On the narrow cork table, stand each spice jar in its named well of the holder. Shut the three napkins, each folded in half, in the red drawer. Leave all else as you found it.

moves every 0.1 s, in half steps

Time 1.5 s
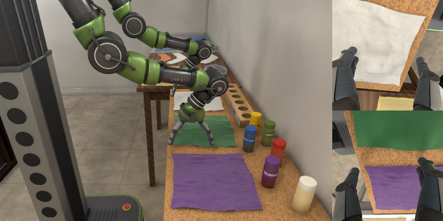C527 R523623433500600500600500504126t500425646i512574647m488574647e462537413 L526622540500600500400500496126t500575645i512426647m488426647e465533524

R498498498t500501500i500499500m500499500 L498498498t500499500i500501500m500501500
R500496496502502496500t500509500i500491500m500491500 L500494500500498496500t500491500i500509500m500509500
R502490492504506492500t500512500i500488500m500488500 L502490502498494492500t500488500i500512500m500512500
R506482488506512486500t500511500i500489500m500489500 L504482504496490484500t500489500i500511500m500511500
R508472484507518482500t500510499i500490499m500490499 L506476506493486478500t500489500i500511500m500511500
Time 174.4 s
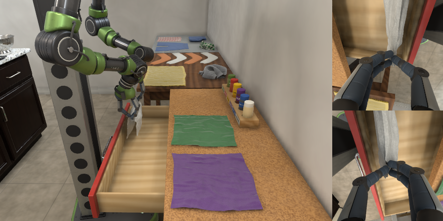C527 R459628491512599500599488498000t500495643i512509645m488509645e424536426 L462627540512599500401512502000t500517644i512504645m488504645e408541588

R475512506501500516500 L477514506501500514500
R474518504501500516500 L475520506501500516500
R474522504501500518500 L476522504501500516500
R476526502501500518500 L476526502499500518500
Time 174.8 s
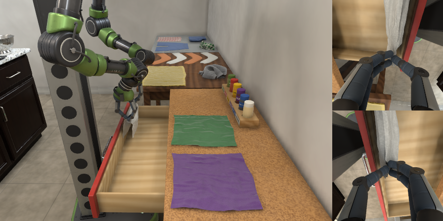C527 R454630492503600500600497498000t500495643i512509645m488509645e425537428 L459630541503600500400503502000t500517644i512504645m488504645e409542587

R480528502501500516500 L478528502501500516500
R484530501501500512500 L482532503499500514500
R490532499499500508500 L490532501499500510500
R502532500 L500532500500500504500
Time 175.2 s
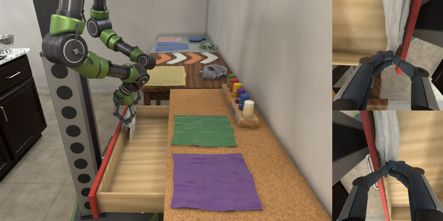C527 R452635492496600500600504498000t500495643i512509645m488509645e426538431 L456635541496600500400496502000t500517644i512504645m488504645e411542584

R512530499500500500500 L510530501
R520528500500500496500 L520528500500500496500
R526524500500500494500 L526524500500500494500
R528522500499500492500 L528522500501500492500
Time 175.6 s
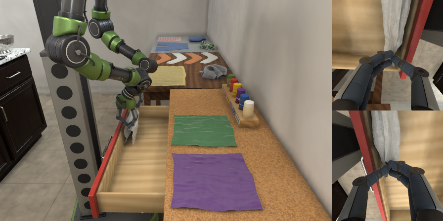C527 R455640492498600501600502498000t500495643i512509645m488509645e427539434 L459640541497600500400497502000t500517644i512504645m488504645e414543582

R530520498499500492500 L530520500501500492500
R530518498499500492500 L532518501501500492500
R532516499501500492500 L532516499499500492500
R534514501501500492500 L532514499499500492500
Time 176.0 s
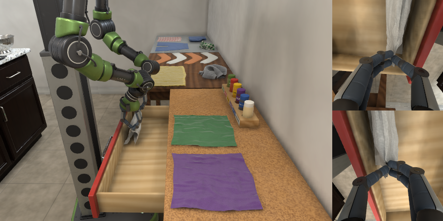C527 R460643492502600500600498498000t500495643i512509645m488509645e428540437 L464643541502600500400502502000t500517644i512504645m488504645e416544580

R532514499499500492500 L532512501501500492500
R532514499499500492500 L534512501501500492500
R532514499499500490500 L532514501501500490500
R532516501499500490500 L532516501501500490500
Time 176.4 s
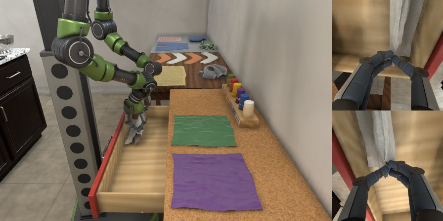C527 R466645492507600500600493498000t500495643i512509645m488509645e428541441 L470645541507600500400507502000t500517644i512504645m488504645e419545578

R530518500499500490500 L530516498499500488500
R528518500501500490500 L528516498499500488500
R524516498501500488500 L524516500499500488500
R522514500501500488500 L522514500501500490500
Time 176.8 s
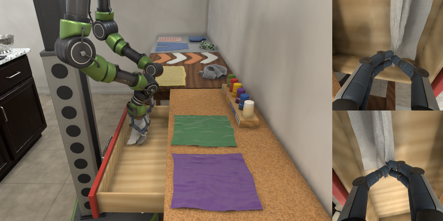C527 R470648492512599500599488498000t500495643i512509645m488509645e429542442 L474648541513599500401513502000t500517644i512504645m488504645e420545577

R518512499499500490500 L518512499501500492500
R512510501 L512508499500500494500
hold
hold
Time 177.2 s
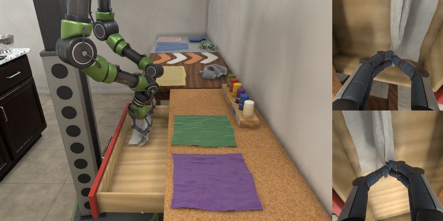C527 R472650492515599500599485498000t500495643i512509645m488509645e430542443 L476649540515599500401515502000t500517644i512504645m488504645e422545576

hold
hold
R508502499500500494500 L508502501500500494500
R516504499501500490500 L516504501499500490500
R524508498501500484500 L524508500499500486500
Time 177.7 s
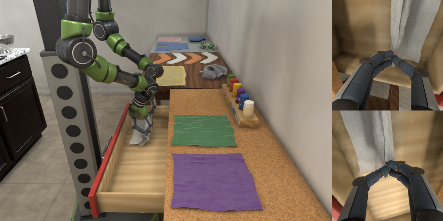C527 R475650491520598500598480498000t500495643i512509645m488509645e430542443 L478649541520598500402520502000t500517644i512504645m488504645e421545576

R528510498499500482500 L528510500499500482500
R530512498500500480500 L530510500500500480500
R530514500500500480500 L530512500500500480500
R530514500500500480500 L528512500500500480500
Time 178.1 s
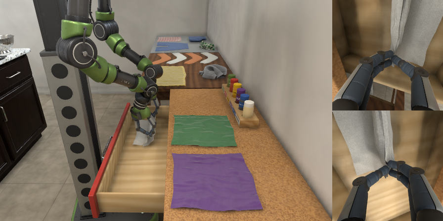C527 R480652491530595500595470498000t500495643i512509645m488509645e430542443 L483651541530595499405530502000t500517644i512504645m488504645e421545576

R528516500500500480500 L528512498500500478500
R528516498500500478500 L528512498500500478500
R526516498500500478500 L526512500500500478500
R526516498500500478500 L524514500500500478500
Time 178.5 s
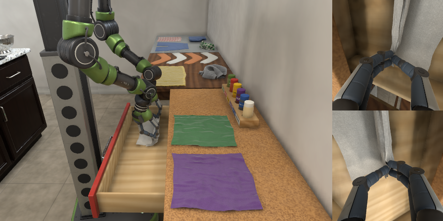C527 R484655491540592500592460498000t500495643i512509645m488509645e431542443 L488653540540592499408540502000t500517644i512504645m488504645e421545576

R526516500500500478500 L522514500500500480500
R524516500500500480500 L522516500500500480500
R522518500499500482500 L520516500499500482500
R518518499499500486500 L518516499499500484500
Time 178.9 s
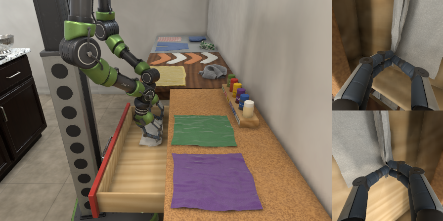C527 R488657491549587499587451498000t500495643i512509645m488509645e433543443 L492656540549587499413549501000t500517644i512504645m488504645e422545577

R516518501499500488500 L516516499499500488500
R512516501501500490500 L512516501499500490500
R510512501501500492500 L510514501501502492500
R504508498
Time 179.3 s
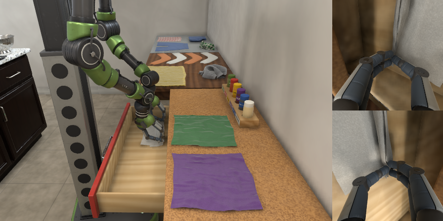C527 R490660491554584499584446498000t500495643i512509645m488509645e435543444 L494658540554584499416554502000t500517644i512504645m488504645e423545576

hold
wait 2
R500500500 Li500504498m500504498
Rt500500499i500499500m500499500 Lt500497499i500497500m500498500
Rt500491502i500506501m500506501 L500498500t500501501i500485502m500485502
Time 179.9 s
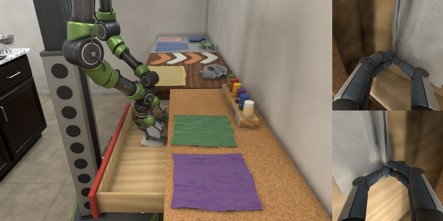C527 R491660491554584499584446498000t500495643i512509645m488509645e435543445 L494658540554584499416554502000t500516644i512503645m488503645e424545576

R500498500t500485503i500511502m500511502 Lt500504502i500478502m500478502
Rt500485503i500511502 Lt500505502i500479502m500479502
Ri500507501m500507501
Rt500491501
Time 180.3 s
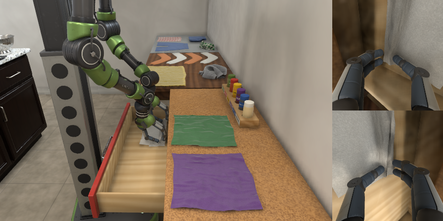C527 R491660491554584499584446498018t500484644i512519647m488519647e435543445 L494658540554584499416554502022t500520646i512481647m488481647e424545576

Rt500491502
Rt500491502
R498500498t500491502 L498498500
Rt500490503 L498496500
R496498498t500490503 L498494500
R496496498t500490503 L500492500
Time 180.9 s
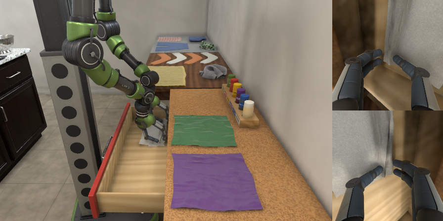C527 R491659491554584499584446498021t500481645i512520647m488520647e434543444 L494658540554584499416555502023t500521646i512480647m488480647e423545576

R496496498t500490502 L500492500
R498496498t500490502 L500492500
R498494498 L498490500
R498490498 L498486500
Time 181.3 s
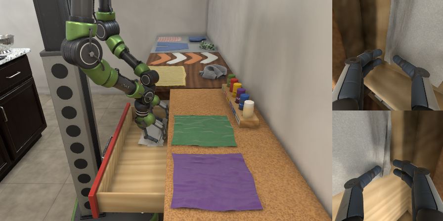C527 R491658491554584499584446498027t500475646i512520647m488520647e434543443 L494656540554584499416554502023t500521646i512480647m488480647e422545577

R496482500t500495501 L496480502
R494474500 L496474502
R492466501t500502500 L492466499
R488460501t500506499 L490462499
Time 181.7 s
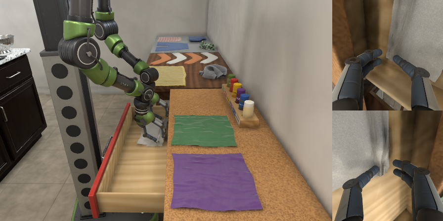C527 R490655491554584499584446498031t500472647i512520647m488520647e432542441 L494653540554584499416554502024t500521646i512480647m488480647e420545578

R484458499t500507499 L484458501
R484458499 L484458501
R488470499 L486470501
hold
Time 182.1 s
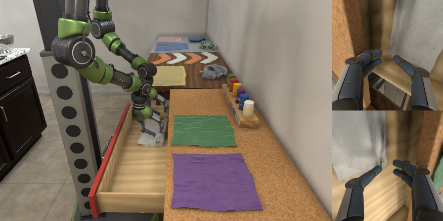C527 R488648491554584499584446498024t500478646i512520647m488520647e430541437 L491647540554584499416554502024t500521646i512480647m488480647e416544581

hold
L500498500
hold
hold
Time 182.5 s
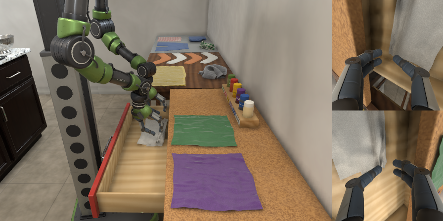C527 R488648491554584499584446498024t500479646i512520647m488520647e430541436 L491646540554584499416554502024t500521646i512480647m488480647e415544582

R494500496499500508500
R489502491501500516500
R485506489500500522500
R483508487500500526500
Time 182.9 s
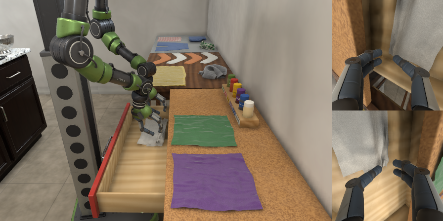C527 R486648490549587499587451498024t500479646i512520647m488520647e428541437 L491646540554584499416554502024t500521646i512480647m488480647e415544582

R485510487500500528500
R489512485500500530500
R491512485502500530500
R493514487502500530500
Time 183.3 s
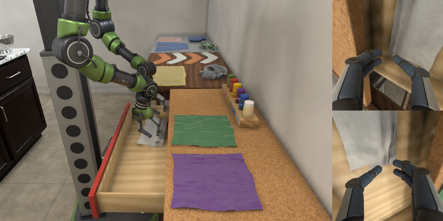C527 R484650488535594499594465498024t500479646i512520647m488520647e427542443 L491646540554584499416554502024t500521646i512480647m488480647e415544582

R493516487502500530500
R495518488500500530500
R495520488500500530500
R497522488500500528500
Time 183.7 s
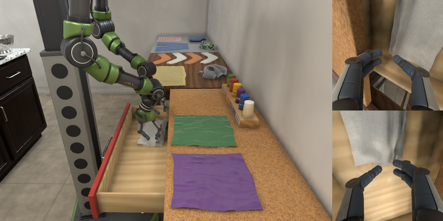C527 R483653486519598500598481498024t500479646i512520647m488520647e430543450 L491646540554584499416554502024t500521646i512480647m488480647e415544582

R497520490500500524500
R499518490500500520500
R498512494499500514500
hold
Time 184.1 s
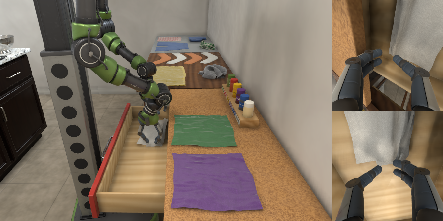C527 R482656484506600500600494498024t500479646i512520647m488520647e436545455 L491646540554584499416554502024t500521646i512480647m488480647e415544582

hold
hold
hold
R500506500500500498500
R500514502
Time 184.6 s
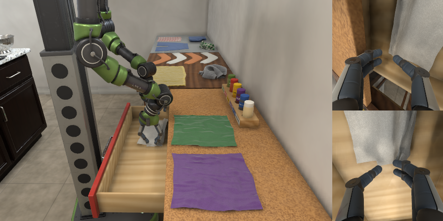C527 R482657484505600500600495498024t500479646i512520647m488520647e437545455 L491646540554584499416554502024t500521646i512480647m488480647e415544582

R500518502
R500520502
R500516500
R500514500
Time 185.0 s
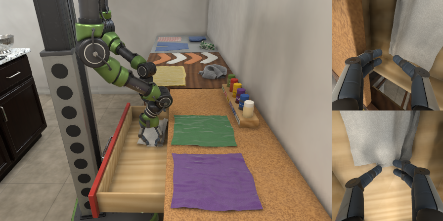C527 R482660484506600500600494498024t500479646i512520647m488520647e439545456 L491646540554584499416554502024t500521646i512480647m488480647e415544582

R498512500
R498510500i500501500
R498508500
R500508500
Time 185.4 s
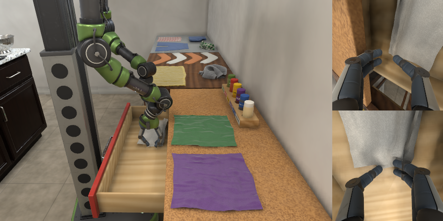C527 R482661484506600500600494498023t500480645i512520647m488520647e440545457 L491646540554584499416554502024t500521646i512480647m488480647e415544582

hold
Rt500498501
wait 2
R500504500500500494500t500497501
R500500500501500492500i500499500
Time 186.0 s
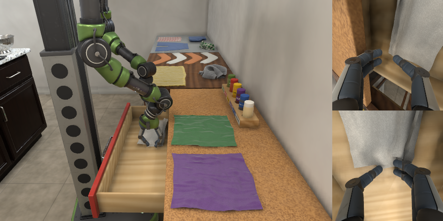C527 R482661484507600500600493498023t500480645i512520647m488520647e439545456 L491646540554584499416554502024t500521646i512480647m488480647e415544582

R500500500501500492500t500497501
hold
hold
hold
R498502500500500498500i500505500m500504499
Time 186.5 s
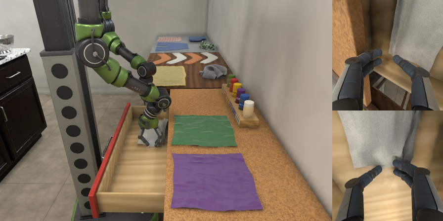C527 R482661484508600500600492498024t500479645i512519647m488520647e438545456 L491646540554584499416554502024t500521646i512480647m488480647e415544582

Rm500505500
Ri500505500m500505500
Ri500506500m500506500
Ri500506500m500506500
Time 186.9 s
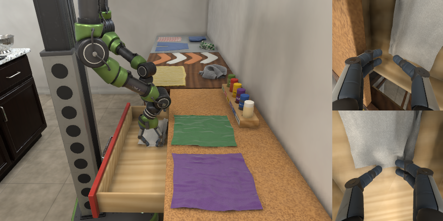C527 R482661484509600500600491498030t500479645i512526647m488526647e438545455 L491646540554584499416554502024t500521646i512480647m488480647e415544582

Ri500506500m500506500
Ri500506500m500506500
Ri500506500m500506500
Ri500506500m500506500
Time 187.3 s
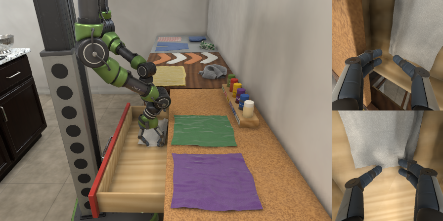C527 R482661484509600500600491498037t500479645i512532647m488533647e438545455 L491646540554584499416554502024t500521646i512480647m488480647e415544582

Ri500506500m500506500
hold
hold
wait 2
R498502500500492496500
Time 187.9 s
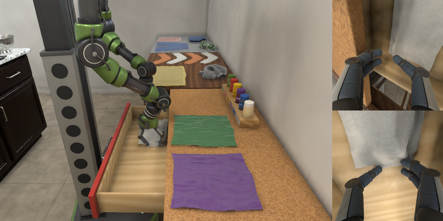C527 R482661484509600500600491498041t500479645i512537647m488537647e438545455 L491646540554584499416554502024t500521646i512480647m488480647e415544582

R498502502501484492500
R496500504501476488500
R496500504503472486500
R496500504503472486500
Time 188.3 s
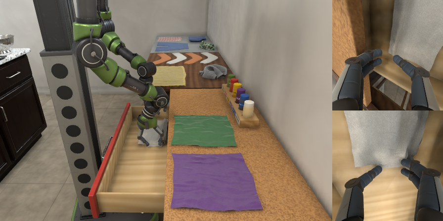C527 R482660485513599502599487508041t500479645i512537647m488537647e436545454 L491646540554584499416554502024t500521646i512480647m488480647e415544582

R496500504503472486500
R498502504503472486500
R498502504503472486500
R498502504503472486500t500498501
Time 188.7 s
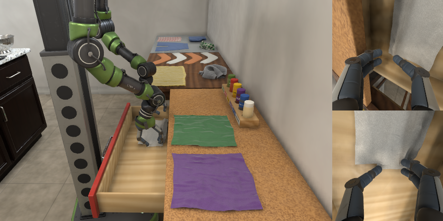C527 R481660485519598506595480523042t500479645i512537647m488537647e434544451 L491646540554584499416554502024t500521646i512480647m488480647e415544582

R498502504501472486500
R498502504501480490500
R500502502
hold
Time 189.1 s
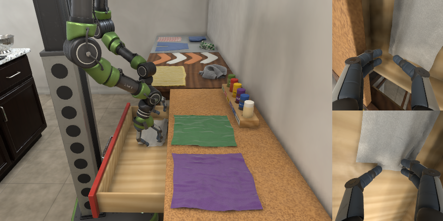C527 R481660486524597509590475534042t500479645i512537647m488537647e432544449 L491646540554584499416554502024t500521646i512480647m488480647e415544582

hold
Ri500494500m500494500
Ri500496501m500496501
Ri500496501m500496501
Ri500496501m500496501
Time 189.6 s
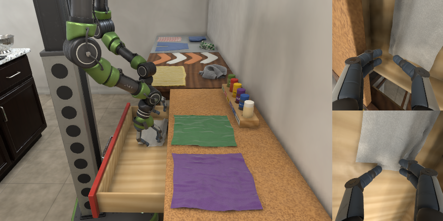C527 R481660486524597509590474534037t500479645i512533647m488533647e432544449 L491646540554584499416554502024t500521646i512480647m488480647e415544582

Ri500495500m500495500
Ri500494500m500494500
Ri500494500m500494500
Ri500494500m500494500
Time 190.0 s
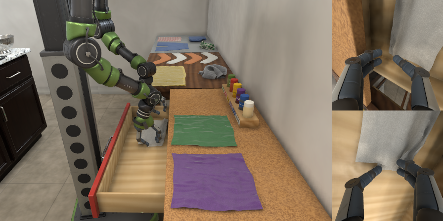C527 R481660486524597509590474534031t500479645i512527648m488527647e432544449 L491646540554584499416554502024t500521646i512480647m488480647e415544582

Ri500494500m500494500
Ri500494500m500494500
Ri500494499m500494499
Ri500494499m500494499
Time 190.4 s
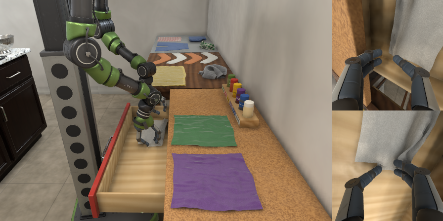C527 R481660486524597509590474534024t500479645i512520647m488520647e432544449 L491646540554584499416554502024t500521646i512480647m488480647e415544582

Ri500495499m500495499
hold
hold
R500504500496500502500
R502506502490500505500
